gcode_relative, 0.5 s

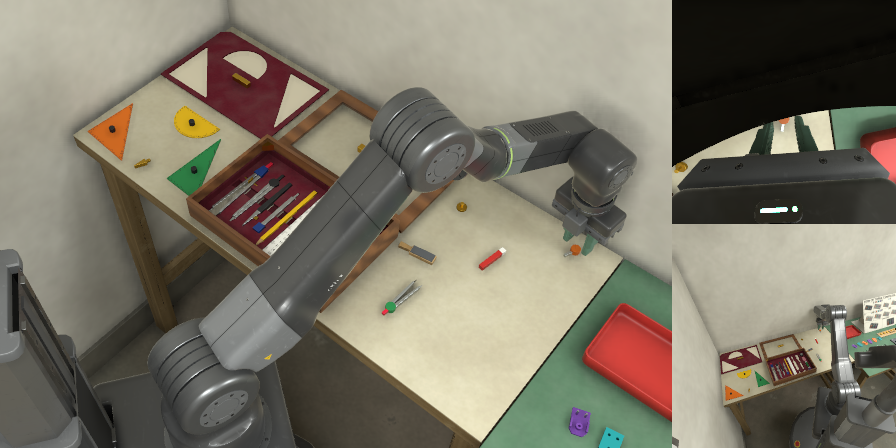R 731 165 35, 10 5 -99, 44 -90 0, 30. Base. Camera 109 -518 1148, 16 59 -79, 97 -25 0

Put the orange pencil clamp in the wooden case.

G91 G1 X0.7 Y0.7 Z-4.4 A-0.1 B0.0 C-8.5 S29.7
